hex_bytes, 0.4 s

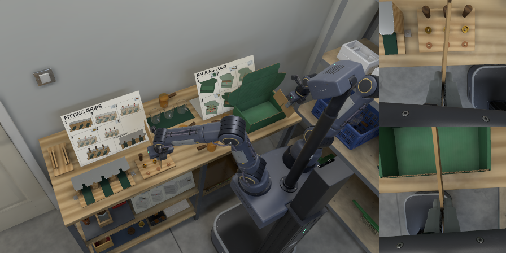R 614 1255 1212, -21 97 16, 86 10 50, 3. L -87 1248 834, -10 97 23, 93 1 38, 3. Base. Camera 2323, 4 77 64, 100 -5 0

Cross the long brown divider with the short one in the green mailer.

800800800800800800FFB7FF8047FD800800800FF279C4F57F9
